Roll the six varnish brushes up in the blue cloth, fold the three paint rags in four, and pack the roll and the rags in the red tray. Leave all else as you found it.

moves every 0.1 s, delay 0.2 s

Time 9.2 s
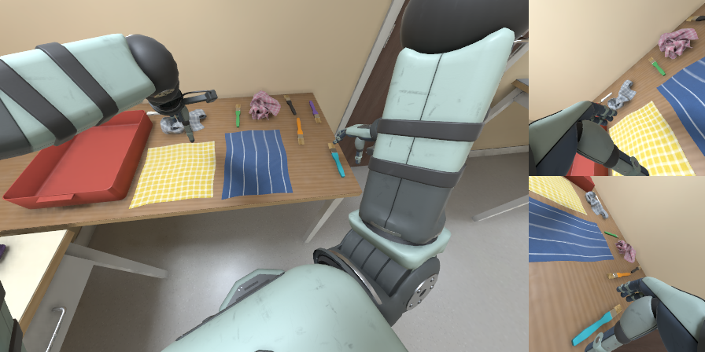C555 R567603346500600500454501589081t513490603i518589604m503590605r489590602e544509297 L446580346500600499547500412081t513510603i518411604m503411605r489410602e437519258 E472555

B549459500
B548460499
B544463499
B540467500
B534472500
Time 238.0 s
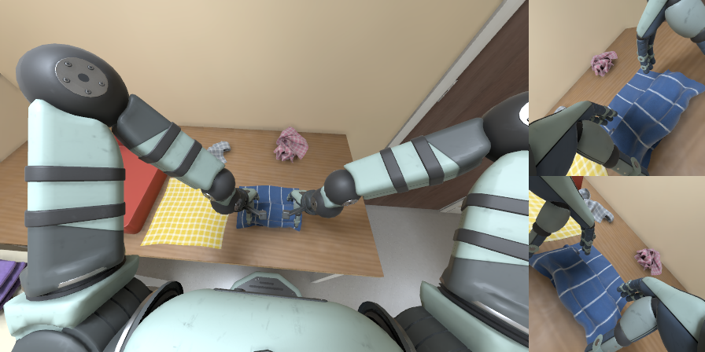C555 R523635307486597480491519598081t512489603i517589604m503590605r490590602e579533288 L491638310511598481480483404081t513511603i518412605m503410605r490410602e445527299 E505555

R495509496 L502505495498499500500
R498509498499500500500 L501506497499500500500
R500508499 L500506499
R500507499 L500505499
R500506499 L500505499
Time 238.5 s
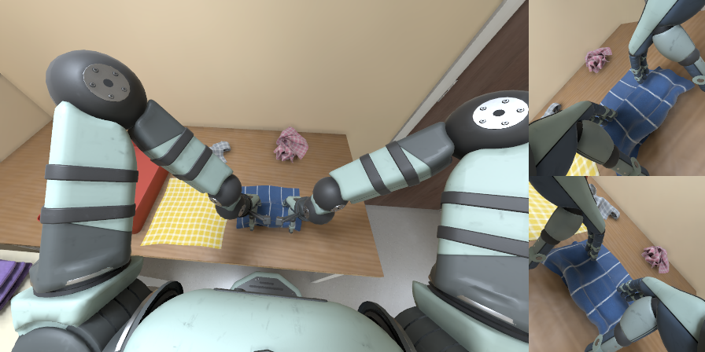C555 R521641305486597478491521597081t512489603i517589604m503590605r490590602e573536292 L493641307510597477480479404081t513511603i518412605m503410605r490410602e450529300 E505555

R500504499
hold
hold
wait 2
L500500499
R500501499 L500501499
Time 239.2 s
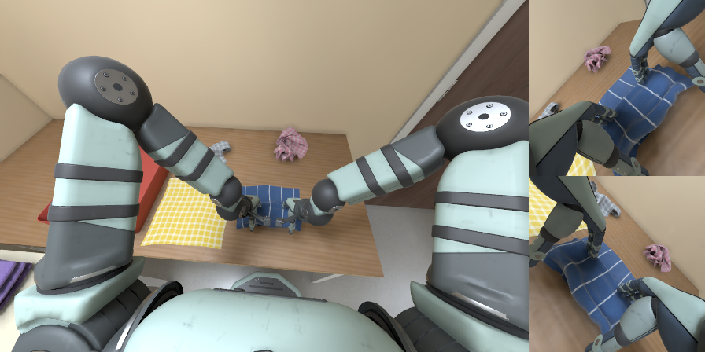C555 R521643305486597478491521597081t512489603i517589604m503590605r490590602e573539294 L492643307510597477480479404081t513511603i518412605m503410605r490410602e450531302 E505555

R500502499 L500503499
R499503499 L500503499
R499503499 L500503499
R500503499 L500503499
R500503499 L500503499
R500502499 L500503499
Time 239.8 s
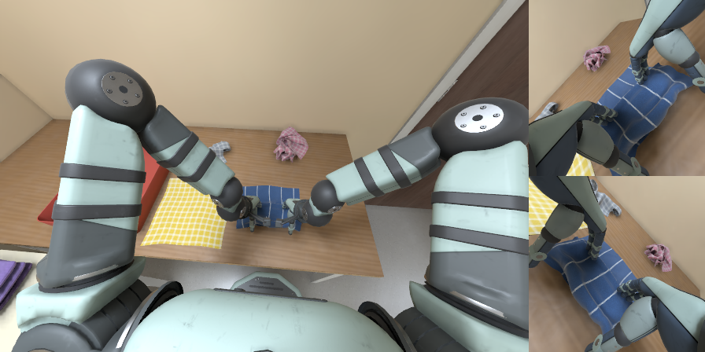C555 R521645305486597478491521597081t512489603i517589604m503590605r490590602e572540294 L493645307510597477480479404081t513511603i518412605m503410605r490410602e451532302 E505555

R500502499 L500503499
R500503500 L499502499
R500503499 L499502499
R500499499 L500499499
hold
